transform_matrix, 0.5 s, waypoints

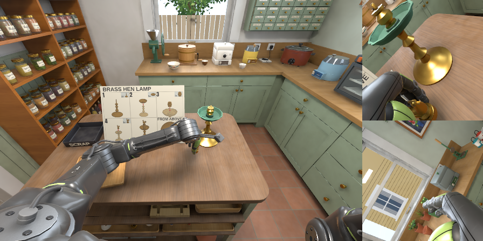R 408 -359 1356, 93 -36 10, -34 -93 -12, 96, tips 15 -12 123, 21 106 124, 4 106 125, -13 107 122, -28 104 102. L 533 189 924, 0 0 -100, -97 -22 0, 24, tips 15 -27 124, 21 -66 125, 4 -64 125, -12 -59 122, -28 -61 110. Base. Head 27 38. Camera 101 40 1438, 70 36 -61, 45 -89 0
right matrix: -0.134 -0.344 0.929 0.408 -0.080 -0.931 -0.356 -0.359 0.988 -0.122 0.098 1.356; gripper: 0.096; thumb: 0.015 -0.012 0.123; index: 0.021 0.106 0.124; middle: 0.004 0.106 0.125; ring: -0.013 0.107 0.122; little: -0.028 0.104 0.102
left matrix: 0.223 -0.975 -0.004 0.533 -0.975 -0.223 -0.001 0.189 0.000 0.004 -1.000 0.924; gripper: 0.024; thumb: 0.015 -0.027 0.124; index: 0.021 -0.066 0.125; middle: 0.004 -0.064 0.125; ring: -0.012 -0.059 0.122; little: -0.028 -0.061 0.110
base: 0.000 0.000 0.000
head: 0.471 0.658

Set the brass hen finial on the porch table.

right matrix: -0.135 -0.344 0.929 0.408 -0.079 -0.931 -0.357 -0.360 0.988 -0.122 0.098 1.355
left matrix: 0.253 -0.967 -0.003 0.537 -0.967 -0.253 0.005 0.189 -0.006 0.001 -1.000 0.877; gripper: 0.010; thumb: 0.018 -0.045 0.119; index: 0.021 -0.055 0.122; middle: 0.004 -0.059 0.123
head: 0.470 0.661
